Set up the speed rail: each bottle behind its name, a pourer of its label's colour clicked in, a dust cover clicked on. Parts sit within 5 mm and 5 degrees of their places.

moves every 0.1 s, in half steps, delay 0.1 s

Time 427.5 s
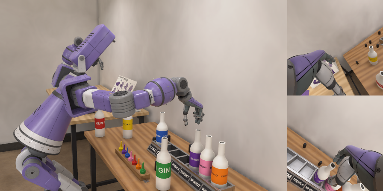C513 R563602555500600500589500547052t515513625i523580626m507580625r490540566e483567499 L412561734500600500410500457096t515512623i523394624m506394625r490460566e354576715

hold
hold
B498497500
B495491500
B492484500
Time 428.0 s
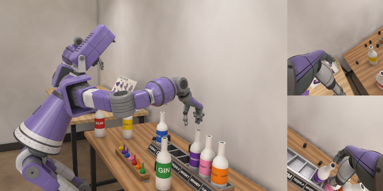C513 R563602554499600500589501546052t515513625i523580626m507580625r490540566e482567498 L412561733500600500410500457096t515512623i523394624m506394625r490460566e354576713

B489478500
B487473500
B484469500
B483467500
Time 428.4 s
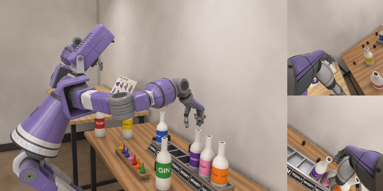C513 R563602545499600500589501546052t515513625i523580626m507580625r490540566e482567490 L411561724500600500410500457096t515512623i523394624m506394625r490460566e354576705

B482465500
B482463501
B482464501
B483467500
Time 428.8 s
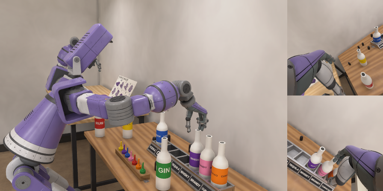C513 R562602526499600500589501547052t515513625i523580626m507580625r490540566e482567469 L411561705500600500410500457096t515512623i523394624m506394625r490460566e353576684

B484469500
B487474500
B490479500
B493486500
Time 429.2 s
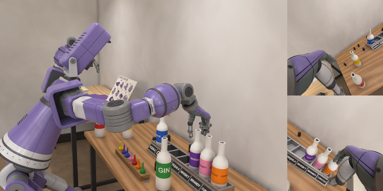C513 R562602514500600500589500547052t515513625i523580626m507580625r490540566e482567459 L410561693500600500410500456096t515512623i523394624m506394625r490460566e353576674

B496492500
hold
hold
hold
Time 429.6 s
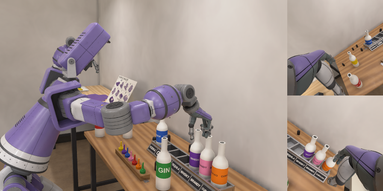C513 R562602509499600500589500547052t515513625i523580626m507580625r490540566e482567454 L410561688500600500410500457096t515512623i523394624m506394625r490460566e353576669

hold
hold
R488502507500496500500t500498500i500502500m500502500
R472502517500494500500
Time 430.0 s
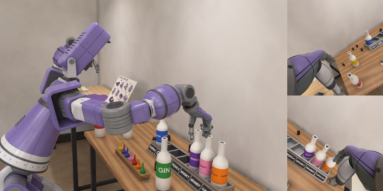C513 R562602509499600500589501547052t515513625i523580626m507580625r490540566e482567454 L411561688500600500410500457096t515512623i523394624m506394625r490460566e353576669

R456504527500490500500
R441506536500486500500
R425508544500482500500
R414508554500478500500
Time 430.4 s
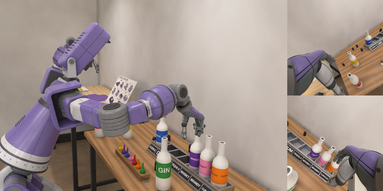C513 R551604516500600500584500554055t515512625i523582626m507582625r490540566e478568451 L411561688500600500410500457096t515512623i523394624m506394625r490460566e353576669

R410512557500476500500
R412518558501476503500
R418528560501476503500
R426536562502474501500
